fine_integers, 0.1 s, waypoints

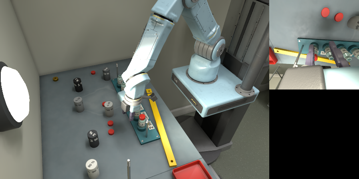R 528 173 104, 13 3 -99, 27 -96 1, 38. Camera 710 698 736, -27 -71 -65, -94 35 0
52811,17293,10439,-30959,-4332,-2033,3753

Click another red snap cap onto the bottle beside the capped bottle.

56804,16358,7724,-30420,-7668,-578,3753
